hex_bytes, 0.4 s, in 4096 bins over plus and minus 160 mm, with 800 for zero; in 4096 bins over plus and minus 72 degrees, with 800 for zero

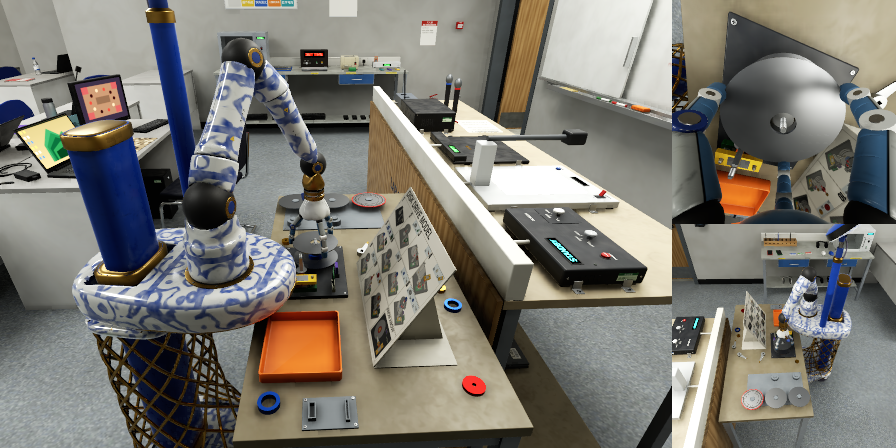R -63 629 1064, 0 100 0, 99 0 -12, 133, tips 0 -75 147, 63 36 148, -65 37 148. Base. Camera 1512, 0 47 88, 100 0 0

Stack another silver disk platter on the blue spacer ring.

8027FF82F8008008002C0800800800800800800800800800800800800
